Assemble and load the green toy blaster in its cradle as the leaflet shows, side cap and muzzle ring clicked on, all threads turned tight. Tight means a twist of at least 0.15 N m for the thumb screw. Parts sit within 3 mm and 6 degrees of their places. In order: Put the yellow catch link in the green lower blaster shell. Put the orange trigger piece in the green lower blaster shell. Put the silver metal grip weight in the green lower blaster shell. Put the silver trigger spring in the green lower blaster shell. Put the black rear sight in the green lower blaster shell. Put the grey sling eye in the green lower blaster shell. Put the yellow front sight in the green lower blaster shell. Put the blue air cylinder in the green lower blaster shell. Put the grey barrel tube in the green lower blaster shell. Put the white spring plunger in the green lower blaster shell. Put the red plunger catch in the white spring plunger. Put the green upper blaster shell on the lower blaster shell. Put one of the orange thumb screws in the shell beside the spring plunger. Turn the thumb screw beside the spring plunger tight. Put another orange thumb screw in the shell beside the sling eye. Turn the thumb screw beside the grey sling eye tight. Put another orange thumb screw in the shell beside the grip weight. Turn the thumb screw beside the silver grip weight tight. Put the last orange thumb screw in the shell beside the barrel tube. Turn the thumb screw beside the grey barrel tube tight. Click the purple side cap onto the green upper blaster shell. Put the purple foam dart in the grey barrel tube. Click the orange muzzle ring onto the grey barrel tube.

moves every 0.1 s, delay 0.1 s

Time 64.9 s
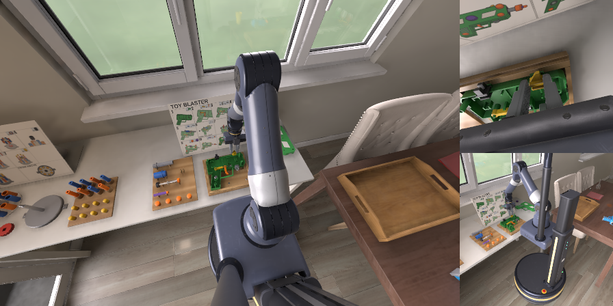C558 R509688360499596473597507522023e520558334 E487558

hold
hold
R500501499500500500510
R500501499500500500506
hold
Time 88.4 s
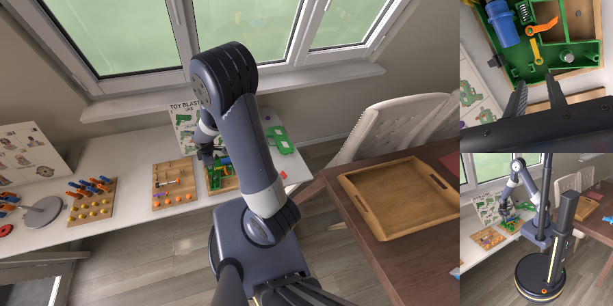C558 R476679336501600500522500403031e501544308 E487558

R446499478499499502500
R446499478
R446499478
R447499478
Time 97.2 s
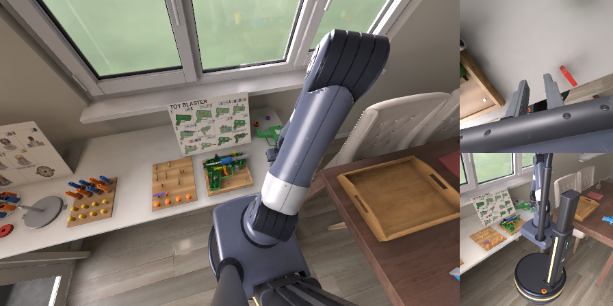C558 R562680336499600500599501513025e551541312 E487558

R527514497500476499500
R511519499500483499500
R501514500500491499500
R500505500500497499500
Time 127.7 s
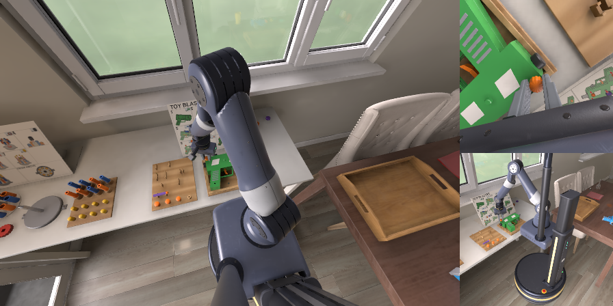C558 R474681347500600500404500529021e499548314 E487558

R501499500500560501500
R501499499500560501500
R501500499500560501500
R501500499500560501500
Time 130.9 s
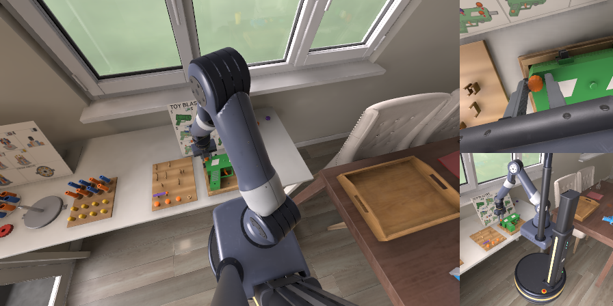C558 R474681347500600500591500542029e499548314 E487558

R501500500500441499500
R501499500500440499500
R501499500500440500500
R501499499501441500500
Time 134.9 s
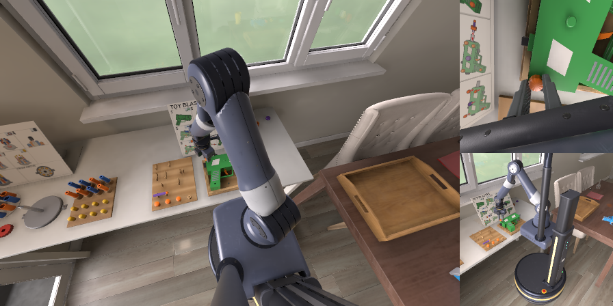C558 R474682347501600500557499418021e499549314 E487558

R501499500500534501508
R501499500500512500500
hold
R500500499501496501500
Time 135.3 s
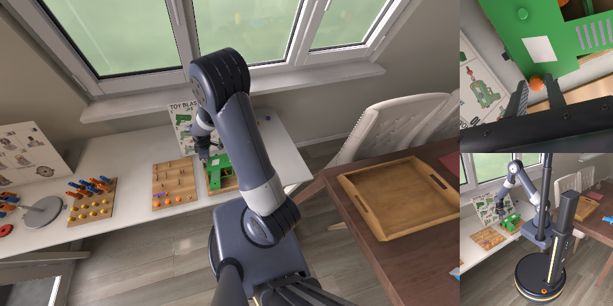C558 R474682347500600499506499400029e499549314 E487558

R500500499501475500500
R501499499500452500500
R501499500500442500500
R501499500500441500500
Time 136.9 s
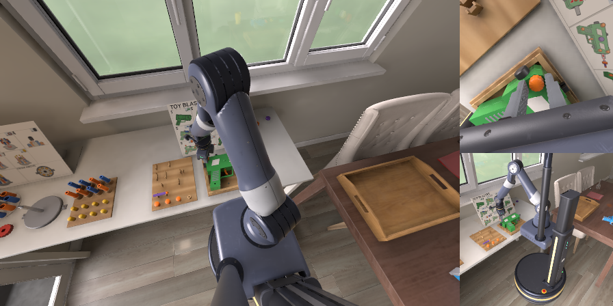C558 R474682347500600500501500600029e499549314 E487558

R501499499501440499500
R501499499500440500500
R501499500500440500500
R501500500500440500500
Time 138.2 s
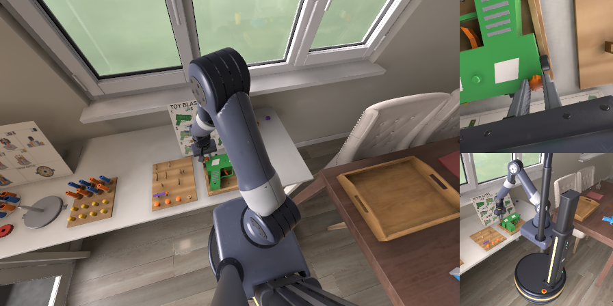C558 R474682347500600500403500475021e499549314 E487558

R501500500500556501500
R501500500500557501500
R500500499500556501500
R500500499500558501500
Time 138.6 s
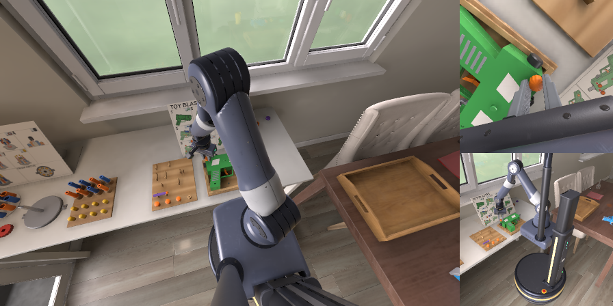C558 R474682347500600500411500545021e499549314 E487558

R501500499500558501500
R501500500500557501500
R501500500500558501500
R501500500500557501500
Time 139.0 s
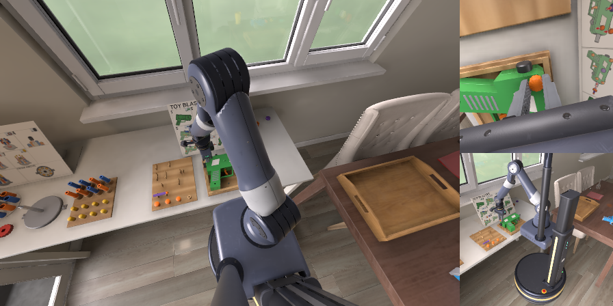C558 R474682347500600500477500597021e499549314 E487558

R501500499500556501500
R501500499500556501500
R501500499500557501500
R501500499500557501500
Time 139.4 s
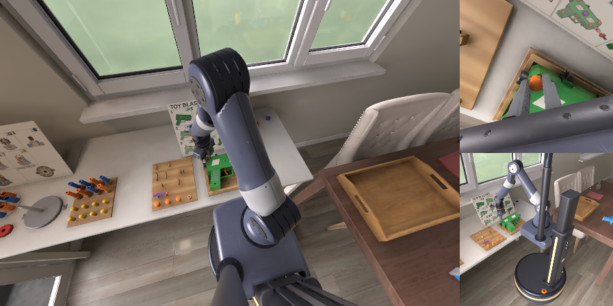C558 R474682347500600500558500581021e499549314 E487558

R501500499500557501500
R501500500500557501500
R500500500500557501500
R500499500500558501500
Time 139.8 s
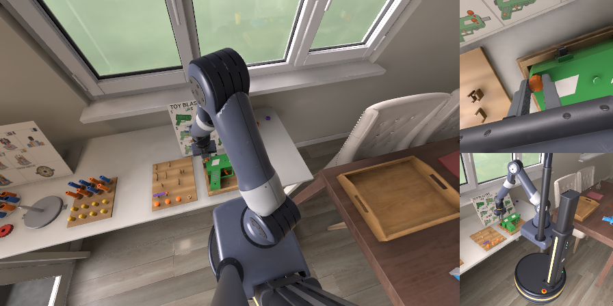C558 R474682347501600500600499510021e499549314 E487558

R500499500500557502500
R500499500500557502500
R500499500500557501500
R500499500500557501500
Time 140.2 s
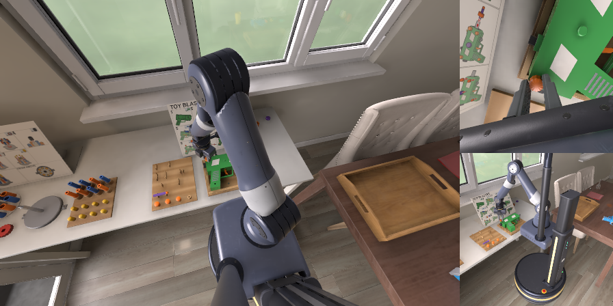C558 R474682347500600500572499430021e499549314 E487558

R501499499500558501500
R501499499501553501500
R501499500501534501500
R501499499500513500500
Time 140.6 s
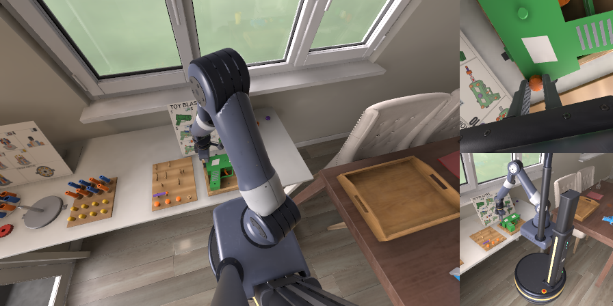C558 R474682347500600500498500400021e499549314 E487558

hold
hold
R501499499500500500510
R501499499500500500508
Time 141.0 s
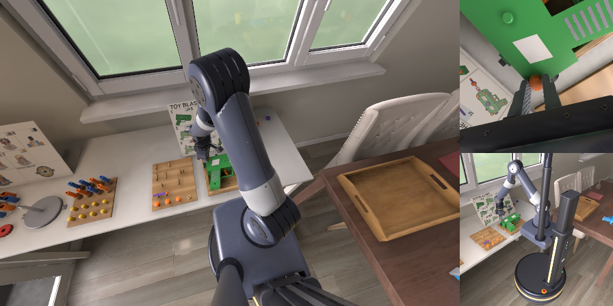C558 R474682347500600500487500401020e499549314 E487558

hold
R501500500
hold
hold
hold
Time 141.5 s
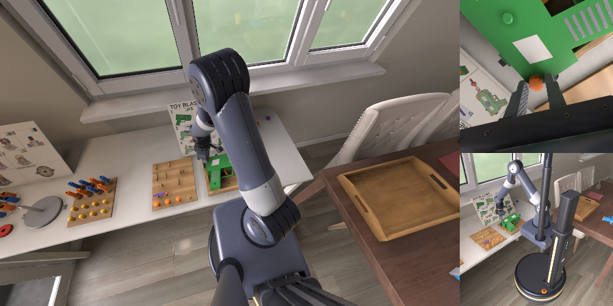C558 R474682347500600500487500401028e499549314 E487558

R501491500
R500484498500497500507
R493482489500480500500
R485485478500460500500
R474491465500451500500
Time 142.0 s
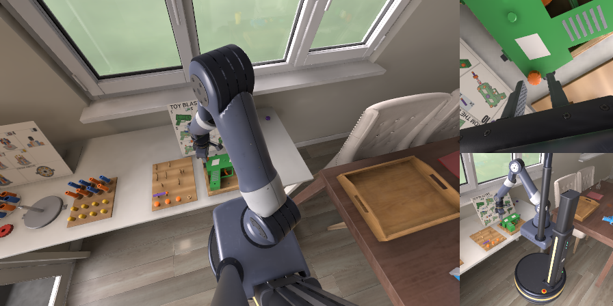C558 R471676343500600500508500400035e499544308 E487558

R466497455500450500500
R463499450500449500500
R463499449500449500500
R463499449500449500500
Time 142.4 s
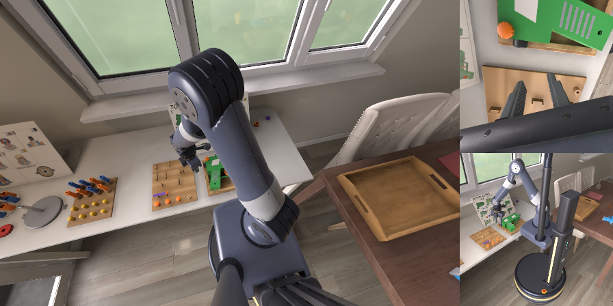C558 R459675327500600500568500427035e494543300 E487558

R464502451500449500500
R469511459499451500500
R478522471499457500500
R489526485499472501500
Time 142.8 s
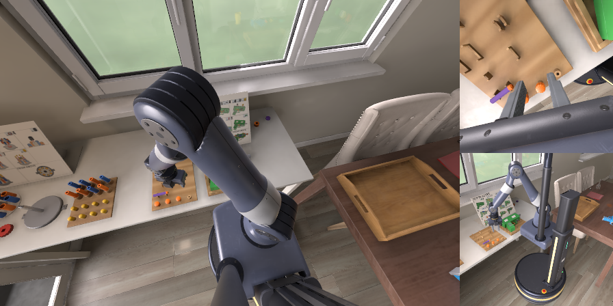C558 R444676307501600501600499494035e484545289 E487558

R498524495499486501500
R501514499500494501500
hold
R500499500500500500500
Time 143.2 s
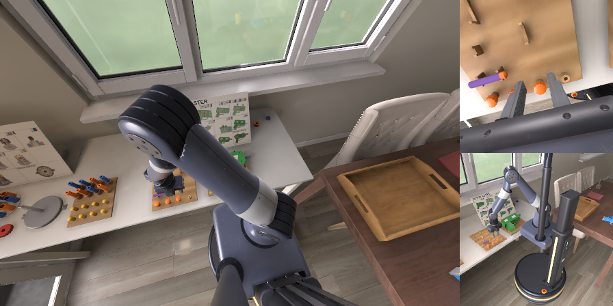C558 R441686303500600500597500522035e477551290 E487558

hold
R501500500
R502500498
R503503490
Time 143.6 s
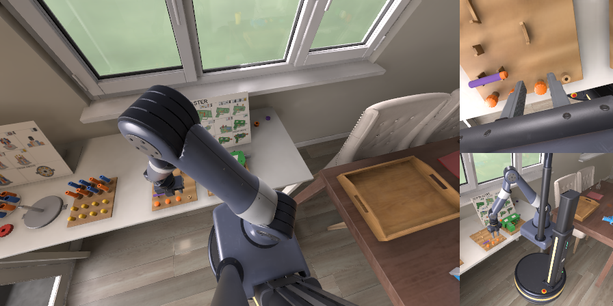C558 R441686303500600500597500523035e477551289 E487558

R505507482
R505512484
R502514492
R501509497
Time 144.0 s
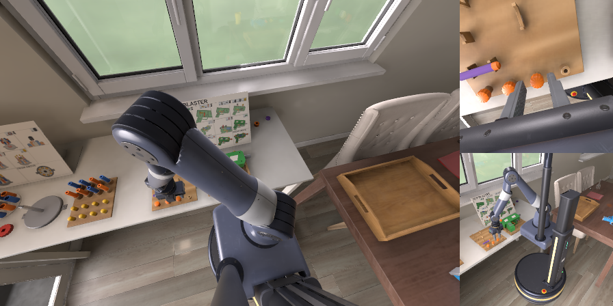C558 R442689298500600500597500523035e474552287 E487558

R501503499
hold
hold
R501500500
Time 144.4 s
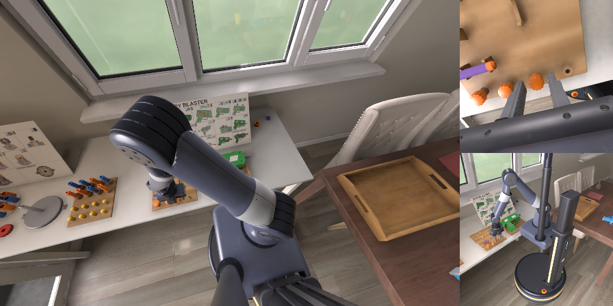C558 R442692297500600500597500522035e473554287 E487558

R501500500500500500476
hold
hold
hold
R500498500
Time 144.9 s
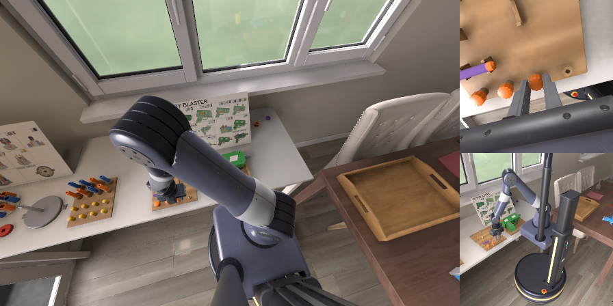C558 R442692297500600500597500522021e472554287 E487558

R501490500
R501479500500499500500
R501467500500491500500
R504458502500480500500
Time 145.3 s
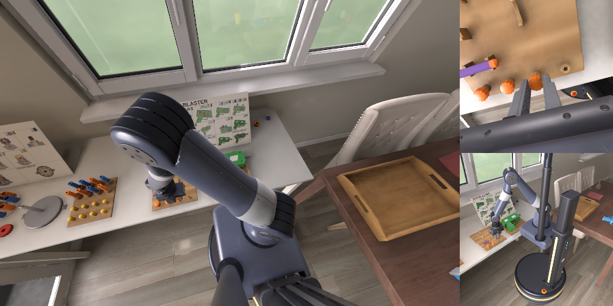C558 R442687297500600500597500523021e476551286 E487558

R516461509500470500500
R530470518500463500500
R541483525500460499500
R548494529501459499500
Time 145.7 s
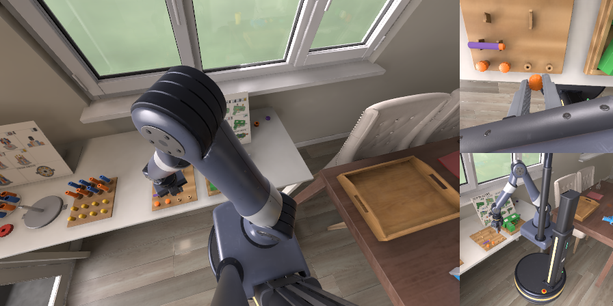C558 R449672301499600500579501561021e490540285 E487558

R551500532501458499500
R552501532501458499500
R551500531501459499500
R552500532501458500500
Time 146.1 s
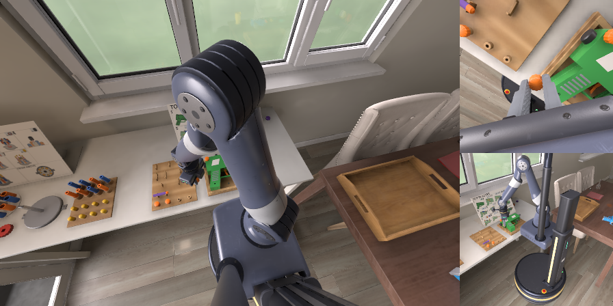C558 R469670314500600499529501596021e502536291 E487558

R552501532501458499500
R552501532501458499500
R550500531501457499500
R547500529501456499500
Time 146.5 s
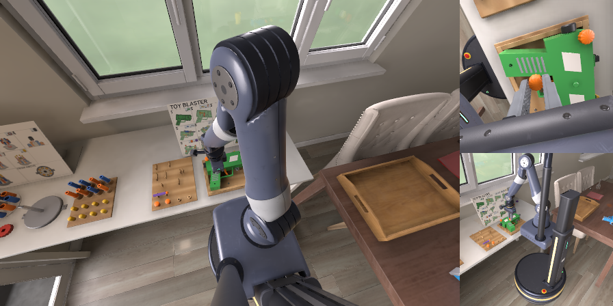C558 R491670327499600499467501595021e513535298 E487558

R544500527501455499500
R540500525501455499500
R537501523501455499500
R533503520501458499500
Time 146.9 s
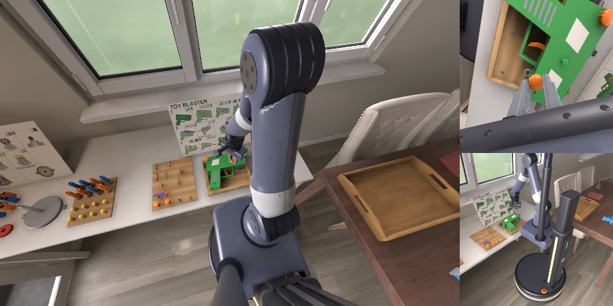C558 R512670340499600499412500547021e524536305 E487558

R521509513501474499500
R509514506501490499500
R502511502
R500504500500500500500
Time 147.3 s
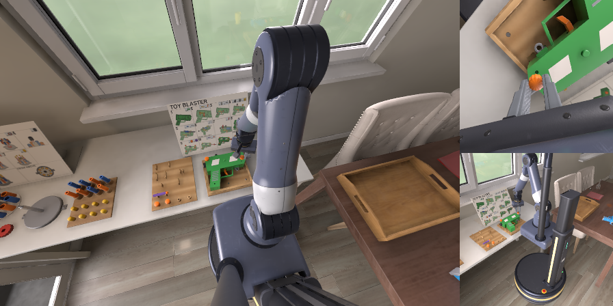C558 R519674344500600500401500517021e526538310 E487558

hold
hold
R500505500
R500510500
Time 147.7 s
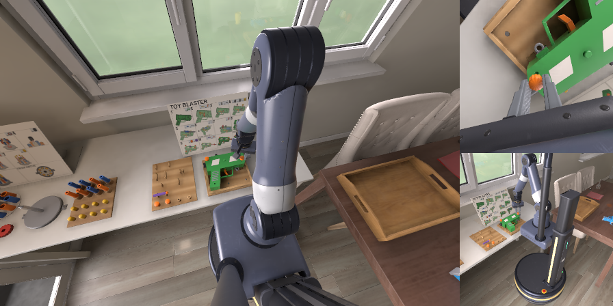C558 R519675344500600500401500517021e526539311 E487558

R500510499
R500508499
R500507500
R500506500
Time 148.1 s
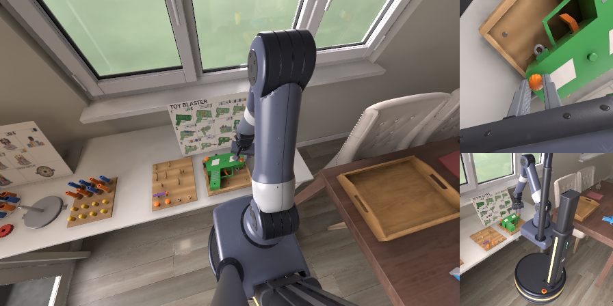C558 R519679344500600500401500517021e525541315 E487558

R500504499500499500500
hold
hold
R501501499500525501500
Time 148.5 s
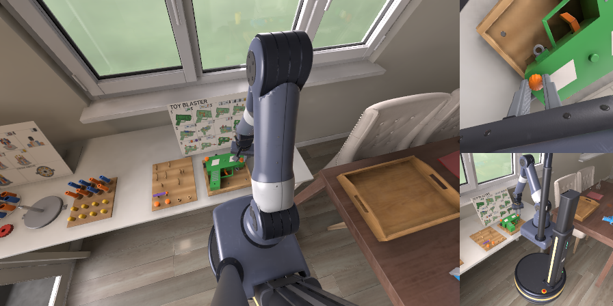C558 R519680345500600500401500516021e525542316 E487558

R501501499500550501500
R500501499500559500500
R500500499500561500500
R500500499500562501500
